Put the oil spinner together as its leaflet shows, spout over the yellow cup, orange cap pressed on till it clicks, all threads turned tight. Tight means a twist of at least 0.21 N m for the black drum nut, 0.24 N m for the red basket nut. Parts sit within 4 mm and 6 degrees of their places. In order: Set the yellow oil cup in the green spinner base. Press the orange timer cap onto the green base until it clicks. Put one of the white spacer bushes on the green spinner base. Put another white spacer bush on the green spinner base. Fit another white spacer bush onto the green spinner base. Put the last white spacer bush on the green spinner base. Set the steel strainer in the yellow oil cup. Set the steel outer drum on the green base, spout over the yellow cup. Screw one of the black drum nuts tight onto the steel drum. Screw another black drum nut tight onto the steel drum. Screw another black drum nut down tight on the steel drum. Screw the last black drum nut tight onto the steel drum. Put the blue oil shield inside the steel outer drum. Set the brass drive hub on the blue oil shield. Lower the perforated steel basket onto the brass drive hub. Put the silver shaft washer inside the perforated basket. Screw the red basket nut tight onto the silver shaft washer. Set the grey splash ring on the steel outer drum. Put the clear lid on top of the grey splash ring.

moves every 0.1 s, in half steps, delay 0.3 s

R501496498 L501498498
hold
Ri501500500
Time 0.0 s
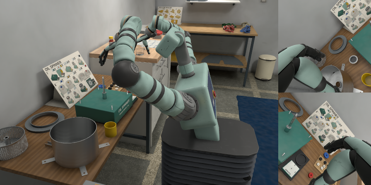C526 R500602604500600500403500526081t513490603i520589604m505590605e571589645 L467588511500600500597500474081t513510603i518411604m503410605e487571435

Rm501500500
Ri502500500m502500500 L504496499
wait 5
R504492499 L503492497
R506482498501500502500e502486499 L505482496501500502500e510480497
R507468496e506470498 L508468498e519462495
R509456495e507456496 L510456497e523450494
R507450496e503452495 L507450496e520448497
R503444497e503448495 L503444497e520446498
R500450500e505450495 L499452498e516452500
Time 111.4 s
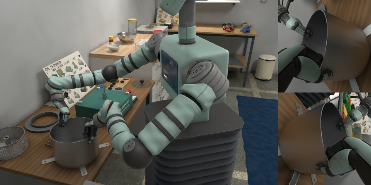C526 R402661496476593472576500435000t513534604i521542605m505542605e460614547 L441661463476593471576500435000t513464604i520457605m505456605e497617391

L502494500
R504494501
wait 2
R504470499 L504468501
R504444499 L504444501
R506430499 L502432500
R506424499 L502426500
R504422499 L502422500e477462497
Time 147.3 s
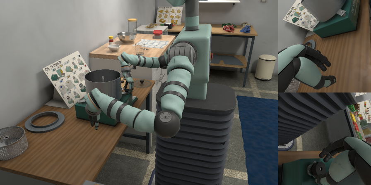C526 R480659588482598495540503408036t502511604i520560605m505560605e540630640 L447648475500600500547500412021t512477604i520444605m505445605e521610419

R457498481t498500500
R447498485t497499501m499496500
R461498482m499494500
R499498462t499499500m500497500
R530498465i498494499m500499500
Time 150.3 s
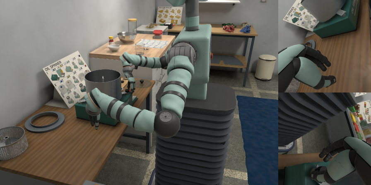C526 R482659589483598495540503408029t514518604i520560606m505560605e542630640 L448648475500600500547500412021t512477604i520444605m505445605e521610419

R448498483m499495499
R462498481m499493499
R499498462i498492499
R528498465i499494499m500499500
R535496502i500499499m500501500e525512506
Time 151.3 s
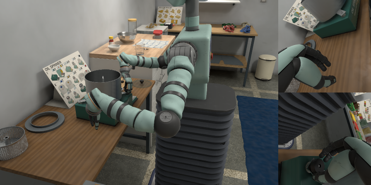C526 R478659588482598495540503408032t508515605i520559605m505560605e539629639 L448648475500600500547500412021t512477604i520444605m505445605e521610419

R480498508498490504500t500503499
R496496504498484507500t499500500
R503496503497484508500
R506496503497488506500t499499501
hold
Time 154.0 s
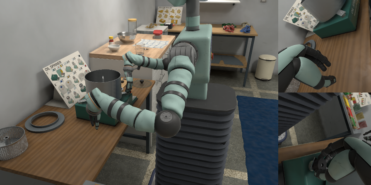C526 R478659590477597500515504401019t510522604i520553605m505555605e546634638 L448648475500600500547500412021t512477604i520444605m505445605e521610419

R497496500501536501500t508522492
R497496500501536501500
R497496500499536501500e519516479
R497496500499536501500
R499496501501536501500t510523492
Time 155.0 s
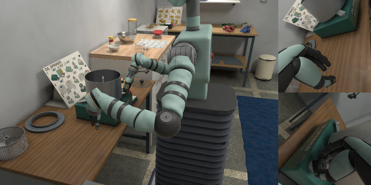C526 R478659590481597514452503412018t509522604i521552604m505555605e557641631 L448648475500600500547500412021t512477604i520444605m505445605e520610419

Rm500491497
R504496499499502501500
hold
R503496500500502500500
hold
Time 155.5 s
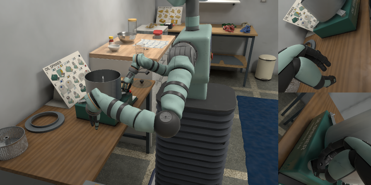C526 R477659590483597517440504420018t510522604i520554605m505553604e558643628 L448648475500600500547500412021t512477604i520444605m505445605e521610419

R504498499500500500500t509517495i498491498m500493497
R504498499500492500500t503506499i499497499m500498499
R504496499500484500500t500499500i500501500m500501500
R504496502500476500500t500499500m500501500
R504498502500468500500t501499500i500502500m500502500
R504498502500466500500t501498500i500502500m500502500
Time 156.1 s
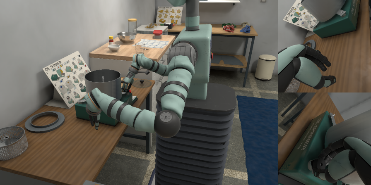C526 R477659590483597516442503419019t510522604i520554605m505553605e558643628 L448648475500600500547500412021t512477604i520444605m505445605e521610419

R503496503500466500500t501495500i500506500m500507500
R503498503500466500500t502496500i500506500m500508500e484488512
R503498503500466500500t502498500i500504500m500506500
R503498503500466500500m500502500
R503496503500466500500
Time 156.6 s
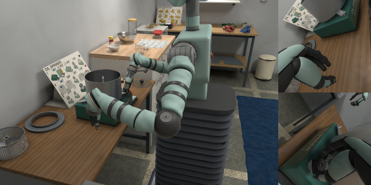C526 R478658590479597511468504405027t511518604i520558605m505557605e554639634 L448648475500600500547500412021t512477604i520444605m505445605e521610419

R503496503500466500500
R503498503499466499500
R503498503499466499500e476488504
R501498501500468500500
R501496501500468500500
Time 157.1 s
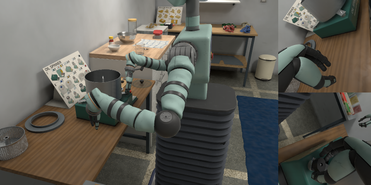C526 R478658590476597504497504400034t512516604i520562605m505563605e549635638 L448648475500600500547500412021t512477604i520444605m505445605e521610419

R503496503500466500500
R501498504500466500500
R500498503500470500500t500503500i500498500m500498500
R501498501500476500500t500505500i500496500m500495500
R503496503500482500500t500505500i500496500
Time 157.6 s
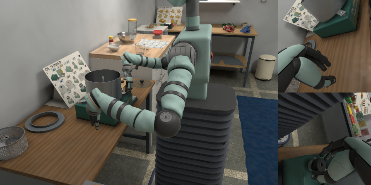C526 R478658590477597495533503406034t512516604i520562605m505563605e543631640 L448648475500600500547500412021t512477604i520444605m505445605e521610419

Rt500505500i500496500m500495500
R503498500500498500500t500504500i500496500m500495500
Rt500501500i500498500m500498500
Rt501508498i499497499m500497499
Rt502517495i498494498m500494497
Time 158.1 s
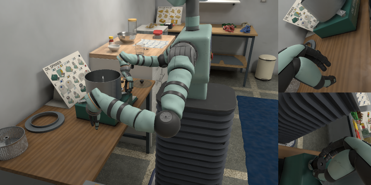C526 R478658590478597491551503414024t513521604i520558605m505558605e538628640 L448648475500600500547500412021t512477604i520444605m505445605e521610419

R501498501500502500500t502524492i498490497m500490496
R503498500500510500500t502522492
R503496500500518500500t502522492i499489497m500489496
R504496499499524501500e519518493
R503498497499530501500
R501496499500534500500
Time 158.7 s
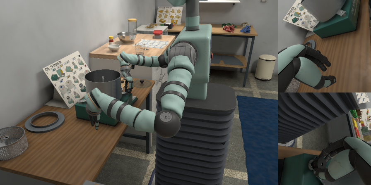C526 R478659590478597492547503412020t512523604i520556605m505556605e539628640 L448648475500600500547500412021t512477604i520444605m505445605e521610419

R503496500500534500500
R501496499501534501500t506523492
R503496497501536501500
R504496499500536500500e526518486
R503496500499534501500t510523491m499491496
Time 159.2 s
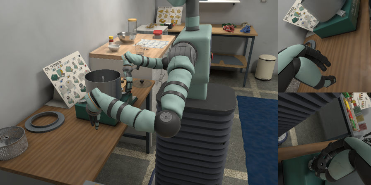C526 R478659590477597499519503402018t509524604i521555605m506555605e545632639 L448648475500600500547500412021t512477604i520444605m505445605e521610419

R501496499500534503500
R501496499501534501500
R503496500500536500500t513522492
R504496499500536500500
R501496499501536501500t516522492m499490496
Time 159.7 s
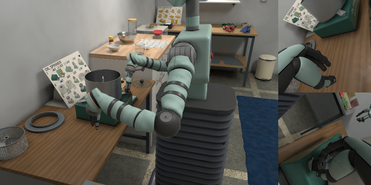C526 R477659590477597506486503401017t506524603i521554604m506554604e551637637 L448648475500600500547500412021t512477604i520444605m505445605e521610419

R504496499501536501500e516518476
R506494497500534500500t517522492i497489497m499493498
R509494497500532500500
R510496496501526501500t517521491m500496498
R509496495501518501500i497488496
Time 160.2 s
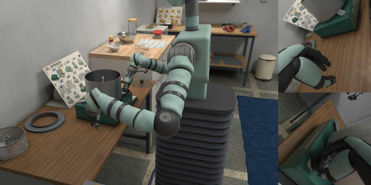C526 R477659590481597513454503411014t506526603i521555605m505551603e556640633 L447648475500600500547500412021t512477604i520444605m505445605e521610419

R509496495500510500500
Rt509520493i498488497m500492497
hold
hold
R504496499500500500500
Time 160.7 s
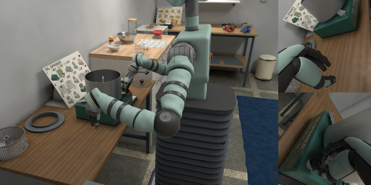C526 R476659590483597516440503420011t505529602i520555605m505551603e558642629 L447648475500600500547500412021t512477604i520444605m505445605e521610419

hold
R506496500
hold
R503496500500500500500
hold
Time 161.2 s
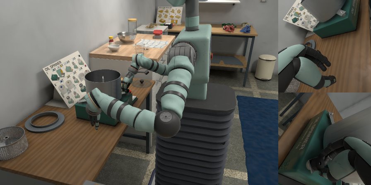C526 R476659590483597516440502420010t503529602i521554605m505550604e558643629 L448648475500600500547500412021t512477604i520444605m505445605e521610419

Rt511519493i497487496m499491497
hold
R503498500500500500500
hold
Rt511520493i497486496m500494497
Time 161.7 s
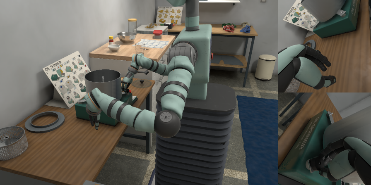C526 R476658590483597515439502421008t504530602i521553605m505549604e557642629 L448648475500600500547500412021t512477604i520444605m505445605e521610419

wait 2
Rt510518494i496487496m500496498
Rt509507498i497495497m501504500
Rt508492501i499504499m501513502
Rt507487502i500508500m501516502
Rt508485502i500508500m500515502
Rt509488501i499507500m500514501
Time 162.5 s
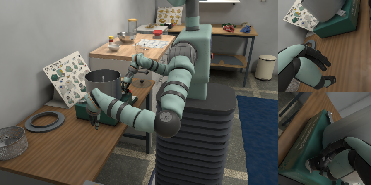C526 R476658591483597515439502421007t504530603i522554606m505546603e557642629 L448648475500600500547500412021t512477604i520444605m505445605e521610419

Rt504495501i498503500m500512501
Rt500501500i499500500m500511500
hold
Rm499510500
R496496496
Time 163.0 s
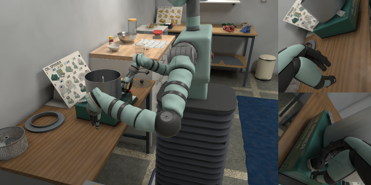C526 R477659591483597515439502421035t514514605i520563605m506560605e558643629 L448648475500600500547500412021t512477604i520444605m505445605e520610419

Ri500499500
hold
R499496496503496500500
R504496493504486499500i500499500m498510501
R506496492504478499500
R504498496501470499500m499505500
R503498500501464499500m500501500
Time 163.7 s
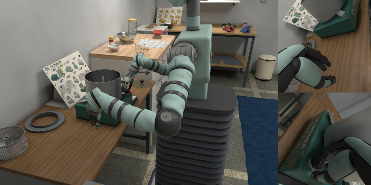C526 R477659591482597515440501420033t513517604i520562605m506563605e558642630 L448648475500600500547500412021t512477604i520444605m505445605e520610419

R503496503500464500500m501495500
R504498504500464500500m501493500e481486515
R503498503500464500500m501493500
R503498503499464499500
R503496503499464499500
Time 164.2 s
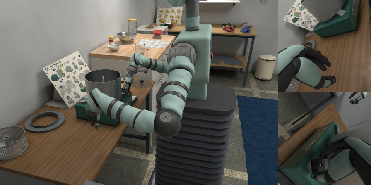C526 R477658590478597511465503406036t513517604i520562605m505569606e555639635 L448648475500600500547500412021t512477604i520444605m505445605e521610419

R503496503500464500500
R503498503500466500500
R503498503500470500500t500504500i500495500m500494500e479490501
R501498501500476500500
R503496500500484500500t500504500i500495500m500494499
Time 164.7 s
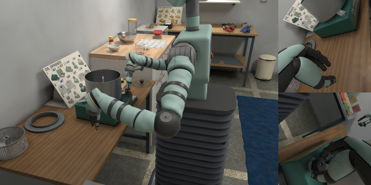C526 R478658590476597504496503400032t513517604i520562605m506562606e549634639 L448648475500600500547500412021t512477604i520444605m505445605e521610419

Rt500504500i500495500m500494499
Rt500499500i500495500m500494500
R501498501t500503499i500498499m500498499
Rt501513497i499495498m499495497
Rt502522494i498491497m499492496
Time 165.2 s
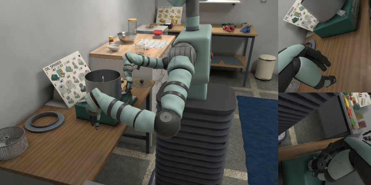C526 R478658590476597499519503402024t513520605i520557605m506556605e545632640 L448648475500600500547500412021t512477604i520444605m505445605e521610419

R501496501500504500500t502524492i498489496m499490495
R503496500500514500500i498488496m500489495
R503496500500524500500
R501496499500530500500
R501496499500534500500t505522492m499488496
R501496499499536501500e523518486
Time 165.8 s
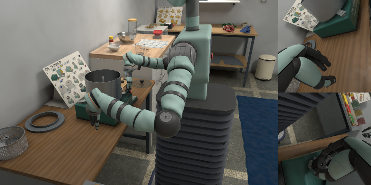C526 R478659590476597500511503401019t512523604i520555605m506554605e546633640 L448648475500600500547500412021t512477604i520444605m505445605e521610419

R500496500500536503500
R500496500501538501500t509524492i498490497
R500496500500538500500
R500496500500536500500t512524491
R497496500501538501500e515516475
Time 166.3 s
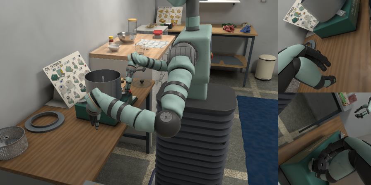C526 R478659590477597508479503402019t507522604i520553605m506555605e552637638 L448648475500600500547500412021t512477604i520444605m505445605e521610419

R496498501501538501500m498487494
R496498501500532500500
R496496504500526500500
R496496504501518501500
hold
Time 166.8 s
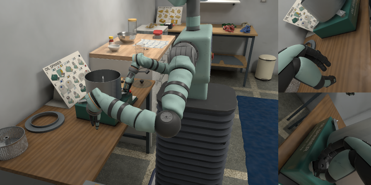C526 R478658589481597514450503413019t510522604i520552604m506555606e557640633 L448648475500600500547500412021t512477604i520444605m505445605e520610419

Rt511524492
hold
hold
R501498501500500500500t512525491
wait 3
R503496500500500500500
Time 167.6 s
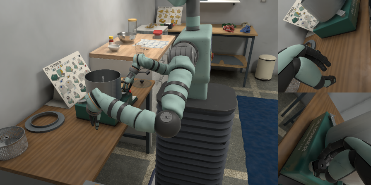C526 R478658589483597516441503420018t510522604i521552604m504555605e558642631 L448648475500600500547500412021t512477604i520444605m505445605e520610419

hold
hold
Rt513525490
R503496500500500500500
hold
hold
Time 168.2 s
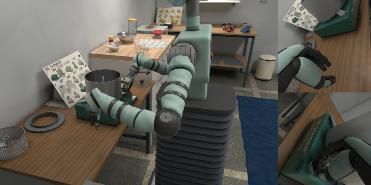C526 R478658589483597516441503419018t510522604i521552604m504555605e558642631 L448648475500600500547500412021t512477604i520444605m505445605e521610419

hold
Rt510521493i498492498m501489495
Rt505509498i499497499m501495498
Rt500499500i500501500m499500500
Rt500499500m499501500
Rt501499500i500502500m499501500
R501498501t501499500i500503500m500502500
Rt501496500i500505500m500504500
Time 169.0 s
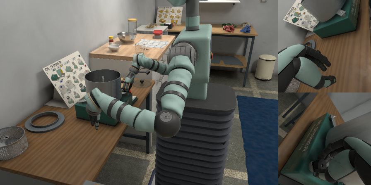C526 R478658589483597516442503419020t511521604i521552605m504556605e558641631 L448648475500600500547500412021t512477604i520444605m505445605e521610419

Rt501495500i499508501m501505500
Rt501497500
Rt501500500m502502500
Ri500501500
hold
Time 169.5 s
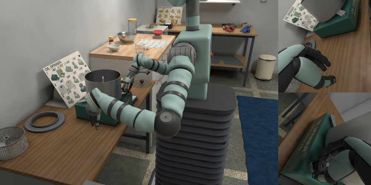C526 R478658589483597516441503419030t512516605i521558605m504560606e558642631 L448648475500600500547500412021t512477604i520444605m505445605e521610419

hold
R500498503501496501500
R498498504501486501500
R498498504500474500500
R501496504500466500500
R503496503500464500500
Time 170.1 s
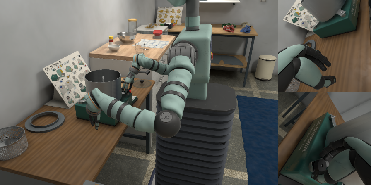C526 R478658589483597516442503418033t512516604i520562605m505562606e558641631 L448648475500600500547500412021t512477604i520444605m505445605e521610419

R503496503500464500500
R503498503500464500500e484488512
R503498500499464501500
R503498503500466500500
R503496503500466500500
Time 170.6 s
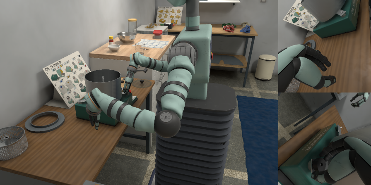C526 R478658590479597511470504405033t512516604i520562605m505562606e554637638 L448648475500600500547500412021t512477604i520444605m505445605e521610419

R503496503499464499500
R503498503500466500500t500503500i500497500m500496500
R501498501500474500500t500505500i500494500m500494500
R501498501500482500500t500505500m500494500
R501496501500490500500t500505500i500494500m500494500
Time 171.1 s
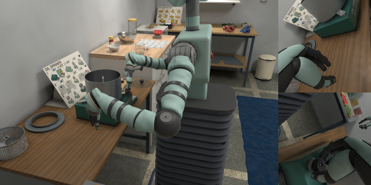C526 R478658590476597502504503400033t512516604i520562605m505562606e548633641 L448648475500600500547500412021t512477604i520444605m505445605e521610419

Rt500499500i500494500m500494500
Rt500501499i500498499m500498499
Rt501510497i499495498m500496497
R503498503t502520494i498492497m499492496
R504498502500502500500t502524492i498488496m499489495
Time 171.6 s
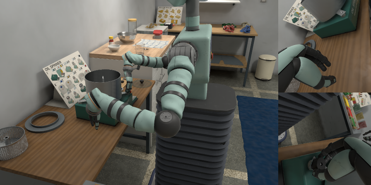C526 R478658590476597499519503402022t513521605i521556606m505555606e545631642 L448648475500600500547500412021t512477604i520444605m505445605e521610419

R503496500500510500500e507508493
R503496500500520500500
R503496500500528500500
R503496500500532500500
R501496499499536501500
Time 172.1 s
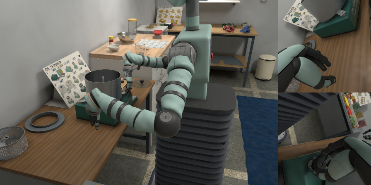C526 R477659590476597500516503401019t512523604i520555605m505554605e546631641 L448648475500600500547500412021t512477604i520444605m505445605e521610419

R501496499500536503500t507523493
R501496499501536501500e520518486
R500496500500536500500t510523492
R500496500500538500500
R500496500500538500500t513523492
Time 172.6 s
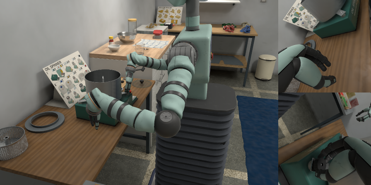C526 R478659590477597507485503401018t507523604i521553605m505554605e552635639 L448648475500600500547500412021t512477604i520444605m505445605e521610419

R500496500501536501500e516516476
R503496500501534501500t515523492
R504496499501528501500t516523492i496489497
R509496497500520500500i497487496m500493498
R509496497500512500500
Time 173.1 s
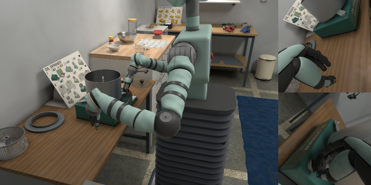C526 R477659590481597514453503412017t505524604i522554605m505553604e556639635 L448648475500600500547500412021t512477604i520444605m505445605e521610419

Rt517522491
hold
hold
R503496500500500500500
Rt518522491i496486495
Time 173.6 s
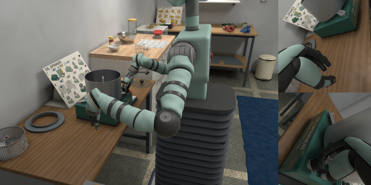C526 R477659590483597516439503421015t506525603i521554605m505551604e558641632 L447648475500600500547500412021t512477604i520444605m505445605e521610419

hold
hold
Rt511513496i498491497m500497498
Rt502502500i501498500m500499500
Rt500499500i501501500m500501500
Rt500499500i501501500m500502500
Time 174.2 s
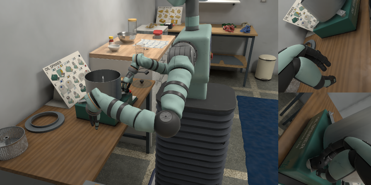C526 R476659591483597516439503421015t508525603i520555605m505550604e557641632 L448648475500600500547500412021t512477604i520444605m505445605e521610419

Rt501499500i500502500m500502500
Rt502498500i500502500m500502500
Rt504494500i500507500m500509500
R503498500t506493500i500505500m500511500
Rt505495501i499503500m500508501
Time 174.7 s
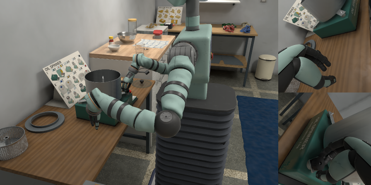C526 R477658590483597516439503421020t506522604i521557605m505553605e557641632 L448648475500600500547500412021t512477604i520444605m505445605e521610419

Rt503499501m500505501
Rm500504501
hold
Rm500504500
hold
hold
